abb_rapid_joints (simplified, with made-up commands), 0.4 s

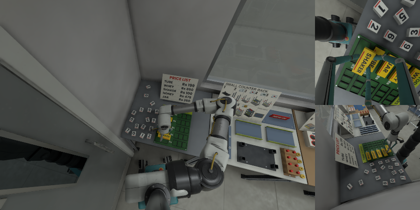R joints 80 39 -109 119 -110 73 -73, 333 -91 61, 0 0 -100, 92 -39 0, 44, tips 0 -34 199, 21 15 198, -20 15 198. Torso joints 449. Base. Camera 43 -15 1154, 45 -5 -89, -12 -99 0
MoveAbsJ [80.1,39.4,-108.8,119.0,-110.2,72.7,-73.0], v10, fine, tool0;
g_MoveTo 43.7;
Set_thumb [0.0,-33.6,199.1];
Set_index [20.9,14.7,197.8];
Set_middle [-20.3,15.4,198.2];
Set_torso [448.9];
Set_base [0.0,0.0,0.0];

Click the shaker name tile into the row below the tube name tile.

MoveAbsJ [78.0,35.1,-109.2,118.9,-112.6,72.5,-70.1], v100, fine, tool0;
g_MoveTo 48.2;
Set_thumb [0.0,-31.2,199.1];
Set_index [27.5,14.4,199.5];
Set_middle [-25.5,12.7,199.2];
Set_base [0.1,0.0,0.0];
